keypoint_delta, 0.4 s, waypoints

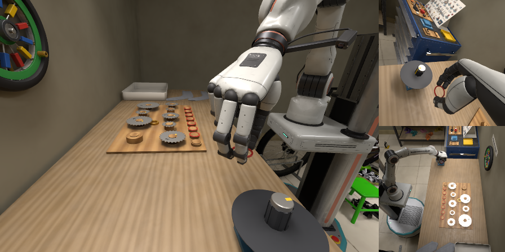R 115 172 301, 0 100 1, -70 1 -71, 35, tips 22 37 176, 34 93 178, 9 94 177, -15 61 80, -31 59 72. Base. Camera 319, 1 39 92, 100 -3 0

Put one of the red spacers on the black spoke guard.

R529496411489499487510499508t501507499i499496499m500497499r500500500l501500500 B500500500
